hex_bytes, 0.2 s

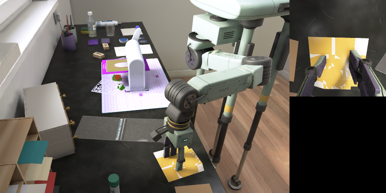R 96 589 514, 0 100 0, -37 0 93, 50. Camera 1507, 0 56 83, 100 0 0

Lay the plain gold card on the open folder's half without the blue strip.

6FA7EC7FF8028065B094A
